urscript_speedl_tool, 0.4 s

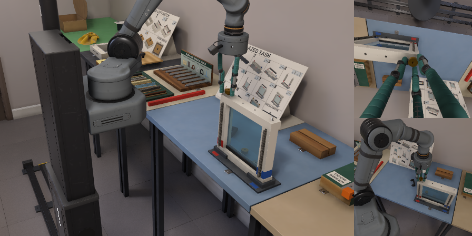R 188 507 1218, 0 100 0, -99 0 17, 34. Base. Camera 769, 1 45 89, 100 -1 0

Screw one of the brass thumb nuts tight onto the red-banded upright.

speedl(in_tool([0.000, -0.001, 0.000, 0.01, 0.00, 0.98]), a=5)
rq_move(211)
set_base([0.000, 0.000, 0.000])
